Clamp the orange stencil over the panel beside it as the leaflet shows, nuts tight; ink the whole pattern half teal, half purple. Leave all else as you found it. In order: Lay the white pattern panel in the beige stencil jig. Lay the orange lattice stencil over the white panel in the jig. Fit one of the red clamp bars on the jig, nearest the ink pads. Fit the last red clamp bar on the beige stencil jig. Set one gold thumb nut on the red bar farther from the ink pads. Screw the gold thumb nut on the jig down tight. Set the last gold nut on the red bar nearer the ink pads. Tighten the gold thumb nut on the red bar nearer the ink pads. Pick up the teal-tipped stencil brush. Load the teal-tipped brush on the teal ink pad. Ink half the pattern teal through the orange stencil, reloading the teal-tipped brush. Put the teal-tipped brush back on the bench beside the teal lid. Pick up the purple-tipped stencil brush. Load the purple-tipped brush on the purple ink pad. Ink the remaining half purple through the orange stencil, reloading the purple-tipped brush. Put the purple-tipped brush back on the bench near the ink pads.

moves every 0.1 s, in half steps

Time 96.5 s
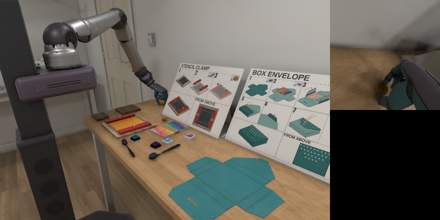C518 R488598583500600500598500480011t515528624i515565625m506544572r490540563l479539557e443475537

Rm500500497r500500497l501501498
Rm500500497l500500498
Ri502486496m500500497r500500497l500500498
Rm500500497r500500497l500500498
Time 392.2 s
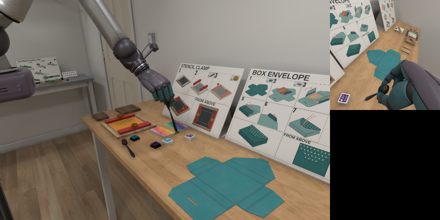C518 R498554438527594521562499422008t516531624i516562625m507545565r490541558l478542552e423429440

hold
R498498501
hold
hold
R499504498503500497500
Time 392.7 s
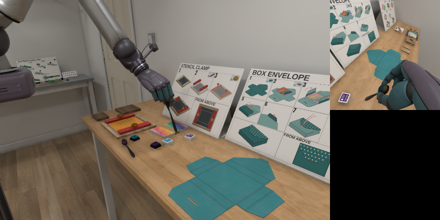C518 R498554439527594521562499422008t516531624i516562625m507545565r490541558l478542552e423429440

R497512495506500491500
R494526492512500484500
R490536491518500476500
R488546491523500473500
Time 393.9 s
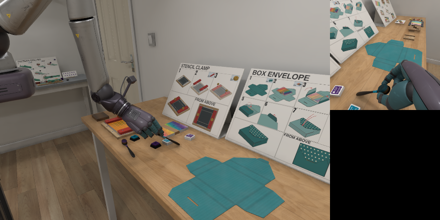C518 R486580429546580537563500422008t516531624i516562625m507545565r490541558l478542552e439454414

R458568469497500503500
R466568473497500503500
R472566479
R481556485
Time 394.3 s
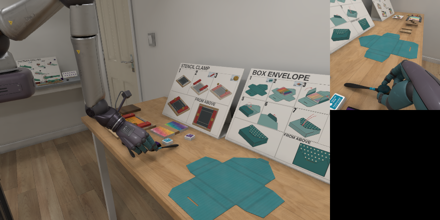C518 R481592425545582536563500422007t516531624i516562625m507545565r490541558l478542552e443465411

R488544491
R493528496t500504499i500496499m500499500r500501500
R496516499i500497499m500499501r500501501l501499501
Rm500499502r500500502l501499502
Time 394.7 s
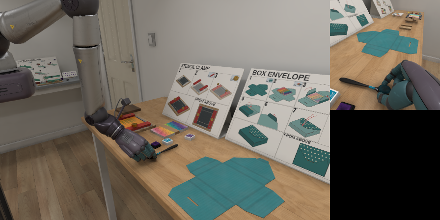C518 R480598424545582536563500422007t516531624i515562625m507544566r490542558l479541553e444471410

hold
Rm500500502
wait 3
Rt500503500i500497500r500500501
Rt500501500i500499500r500500501
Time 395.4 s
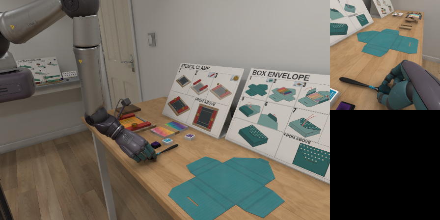C518 R480598424545582536563500422007t515531624i515562625m507544568r490541560l479541554e445472410

Rt500499500i500501500r500500499
Rt500497500i500503500r500500499
Rt500495500i500505500
hold
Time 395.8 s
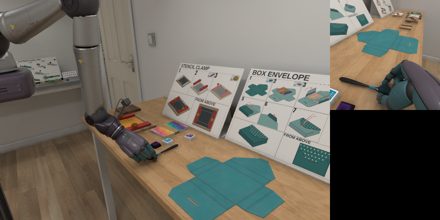C518 R480598424545582536563500422011t515529624i515566625m507544568r490541560l479540554e445472410

Rt500496500m500500502r500500502l500500502
Rm500499504
Ri500501500
Rm499499503r500500502l500500502
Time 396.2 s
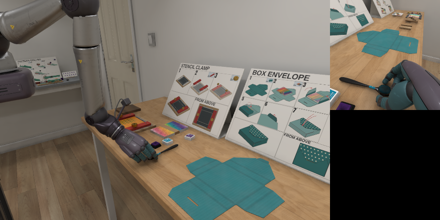C518 R480598424545582536563500422016t515525624i515569626m507543572r490541562l478540556e445472410

Rm499500502
Rm500500502r500500502l500500502
Rm500501502r500500502
R498496500
R498490500l500499501
R498478500r500499501
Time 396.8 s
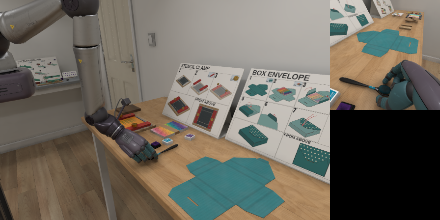C518 R480597424545582536563500422017t515525624i515569626m506544574r490541565l478540558e444471410

R497466497
R493450496r500499501l501499501e484450490
R489438493
R486434490
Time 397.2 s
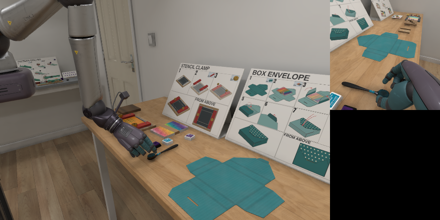C518 R479590423545582536563500422017t515525624i515569626m506544574r490540566l479539560e442464409

R486440490
R487454493
R491468496
R495482497
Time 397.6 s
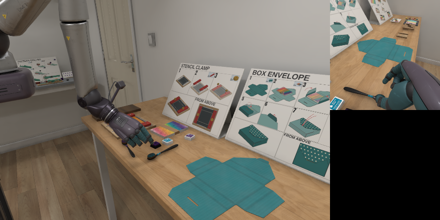C518 R477581422545582536563500422017t515525624i515569626m506544574r490540566l479539560e438455408

hold
hold
hold
R495500503496498499500
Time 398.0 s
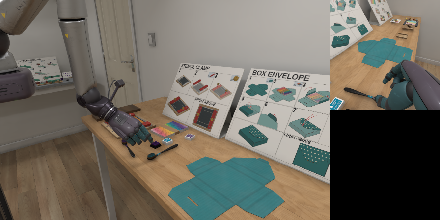C518 R477580422545582536563500422017t515525624i515569626m506544574r490540566l479539560e438454408

R492500506492496500500t500499500i500501500
R489500512486492499500
R485498517480488499500
R482498524472482497500t500499500
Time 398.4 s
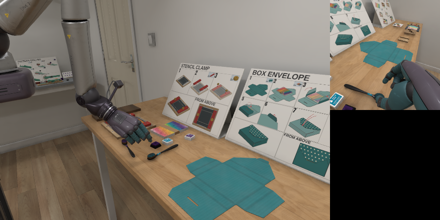C518 R475580424544585530567492426018t515524624i515570626m506544574r490540566l479539560e439454412

R478500530468478498500
R476500531464476497500
R476500531464476497500
R476500531463474499500
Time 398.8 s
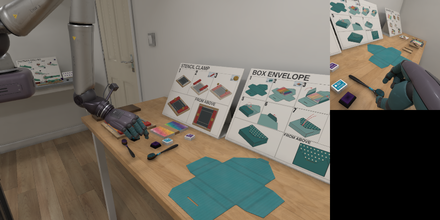C518 R471581428541589518576476440019t515523624i515570626m506544574r490540566l479539560e442456424

R476500531465474501500
R478500531465474501500
R478498530464474503500
R478498531464474503500
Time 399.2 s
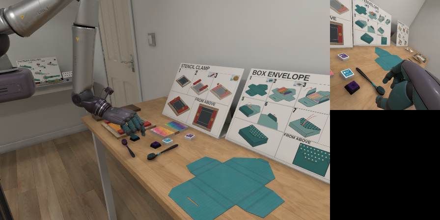C518 R467581433538592504585467459019t515523624i515570626m506544574r490540566l479539560e442458436

R476500531464474505500
R476500531466474506500
R476500531465474508500
R478500531465474508500
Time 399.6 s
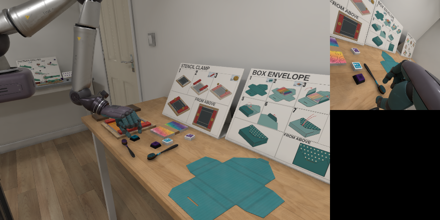C518 R463581438535593490591463481019t515523624i515570626m506544574r490540566l479539560e441458447

R478500531465474510500
R476500531466474512500
R476500531466472514500
R476500531466472514500
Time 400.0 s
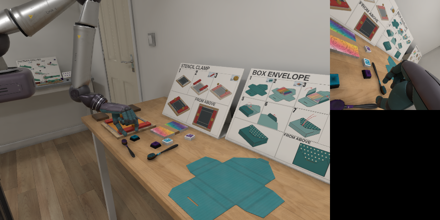C518 R459581444531592476595469504019t515523624i515570626m506544574r490540566l479539560e437457458

R476502531467474514500
R478504531467474514500
R478504531467474516500e470486544
R478504531467474518500
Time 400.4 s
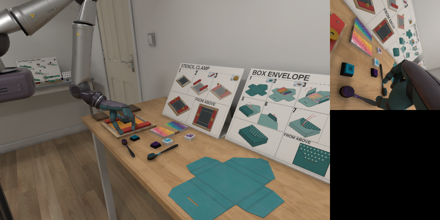C518 R455582449528588462595480525019t515523624i515570626m506544574r490540566l479539560e432455467

R478504531468476519500
R479504528471478517500
R482504524475480516500
R485502517482486514500
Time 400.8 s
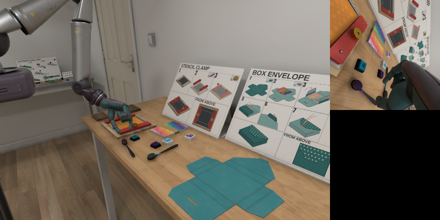C518 R452582453525583451592496539019t515523624i515570626m506544574r490540566l479539560e426452474

R489502510487490509500
hold
R498500501
hold
hold
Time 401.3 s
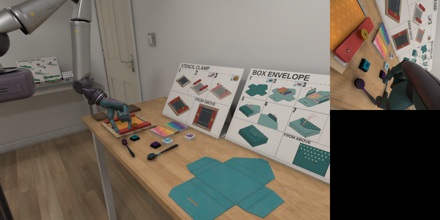C518 R451583454524582448591500542019t515523624i515570626m506544574r490540566l479539560e424452476

hold
hold
hold
R499500496
R501500496
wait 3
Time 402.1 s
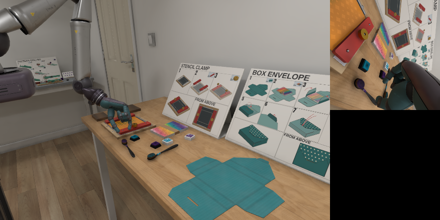C518 R451583454524582448591500542019t515523624i515570626m506544574r490540566l479539560e424452476

R498506500
R495516503
R494534509
R492548515
